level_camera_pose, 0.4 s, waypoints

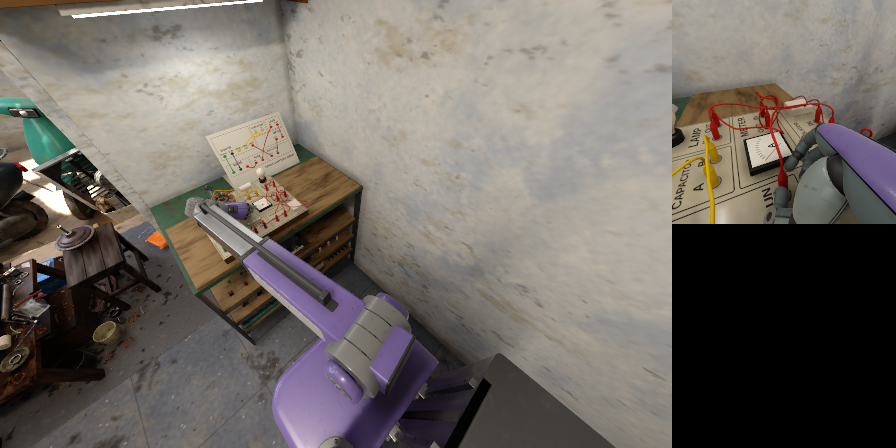R -411 746 723, -2 79 62, 100 0 3, 6, tips 17 30 104, 18 66 105, 6 36 86, -9 31 77, -18 32 69. Base. Head -42 50. Camera 1673, 0 76 65, 100 0 0
R397686431498579562600500503006t500500500i500500500m500500500r500500500l500500500 B500500500 E500500

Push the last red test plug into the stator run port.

R397684428498579562600500503007t501500499i500501500r500501501l501500502
